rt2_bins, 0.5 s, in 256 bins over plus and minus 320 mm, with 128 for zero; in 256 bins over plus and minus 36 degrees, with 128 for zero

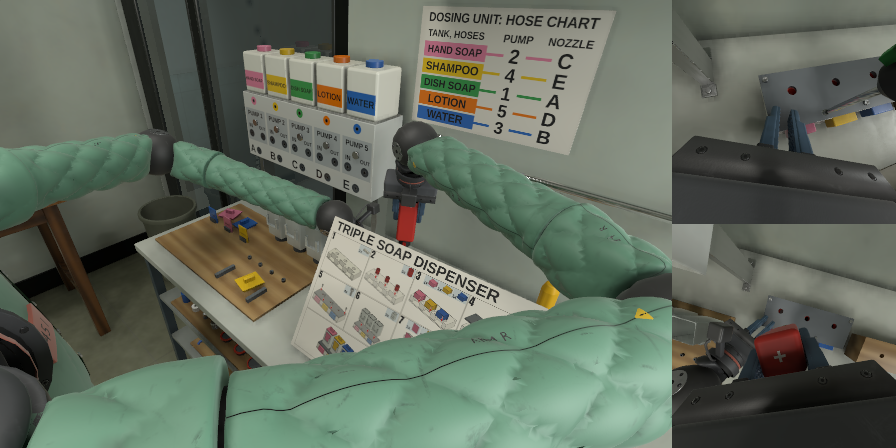R 845 -48 220, 29 17 -94, 48 -88 -1, 42. L 845 14 57, 59 -27 -76, -41 -91 0, 13. Base. Camera 163 -458 669, 62 58 -52, 68 -73 0

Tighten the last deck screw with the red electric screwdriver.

0 128 128 126 128 128 128 181 128 128 128 128 128 128 225 128 128 128
